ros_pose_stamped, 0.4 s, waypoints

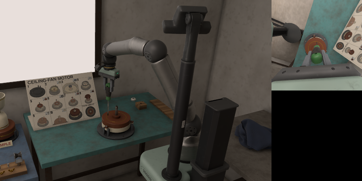R 499 213 1091, 0 0 -100, 88 48 0, 32. Camera -845 797 1748, 79 -45 -41, -47 -88 6
pose: {position: {x: 0.4987, y: 0.2132, z: 1.0911}, orientation: {x: -0.511, y: -0.860, z: 0.000, w: 0.001}}
gripper: {position: 0.0322}

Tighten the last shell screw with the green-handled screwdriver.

pose: {position: {x: 0.4721, y: 0.2272, z: 1.0811}, orientation: {x: -0.134, y: -0.991, z: 0.000, w: 0.000}}
gripper: {position: 0.0000}
